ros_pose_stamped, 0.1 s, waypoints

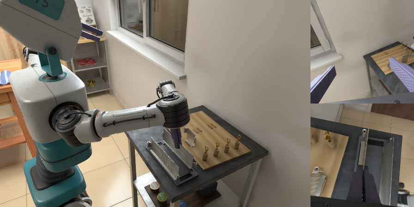R 442 -309 86, -6 -42 -90, -99 11 1, 3. L 377 250 464, 78 -46 -42, -51 -86 -1, 128. Base. Camera -84 -820 719, 53 68 -50, 79 -61 0
right_pose: {position: {x: 0.4420, y: -0.3091, z: 0.0864}, orientation: {x: 0.650, y: -0.727, z: 0.142, w: 0.167}}
right_gripper: {position: 0.0026}
left_pose: {position: {x: 0.3767, y: 0.2504, z: 0.4639}, orientation: {x: 0.810, y: -0.228, z: 0.522, w: 0.139}}
left_gripper: {position: 0.1280}
base: {forward: 0.0000, left: 0.0000, turn_left: 0.000}

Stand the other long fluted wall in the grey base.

right_pose: {position: {x: 0.4426, y: -0.3093, z: 0.0758}, orientation: {x: 0.650, y: -0.729, z: 0.142, w: 0.163}}
right_gripper: {position: 0.0001}
left_pose: {position: {x: 0.3771, y: 0.2502, z: 0.4637}, orientation: {x: 0.810, y: -0.228, z: 0.522, w: 0.139}}
base: {forward: -0.0001, left: 0.0002, turn_left: 0.000}
